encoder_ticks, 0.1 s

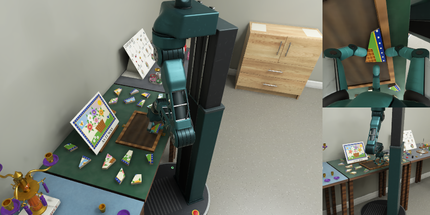R joints 92 -42 133 8 -52 167, 85 -131 23, -1 0 -100, -14 99 0, 48, tips 0 -33 137, 28 16 137, -28 16 137. Torso joints 678. Base. Camera 421 785 952, -29 -73 -62, -93 36 2
3097,1573,3560,2137,1456,3945,48,0,-33,137,28,16,137,-28,16,137,678,0,0,2048

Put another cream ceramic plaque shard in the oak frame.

3047,1607,3569,2117,1416,3978,51,0,-34,139,30,17,139,-29,17,139,677,0,0,2048
